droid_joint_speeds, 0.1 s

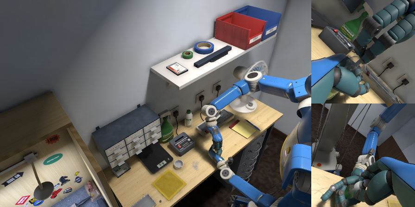R joints 59 47 -75 91 110 -68 -86, 458 -81 870, 1 0 -100, -66 76 -1, 19, tips 15 30 124, 22 65 125, 4 64 125. L joints -2 -1 -30 76 115 -24 -27, 457 -139 811, 3 -100 -3, -100 -4 9, 0, tips 13 -42 122, 19 -35 76, 5 -33 74. Torso joints 667. Base. Camera 316 782 1975, 39 -64 -66, -89 -45 -9

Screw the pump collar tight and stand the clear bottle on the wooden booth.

[-0.10, 0.46, -0.22, 0.64, -0.51, 1.25, 1.73, 0.95, 0.000, 0.000, 0.000, 0.000, 0.000, 0.000, 0.000, 0.000, 0.000, 0.00, -0.04, 0.05, -0.08, 0.03, -0.06, -0.09, 1.00, 0.000, 0.000, 0.000, 0.000, 0.000, 0.000, 0.000, 0.000, 0.000, 0.017, 0.000, 0.000, 0.00]
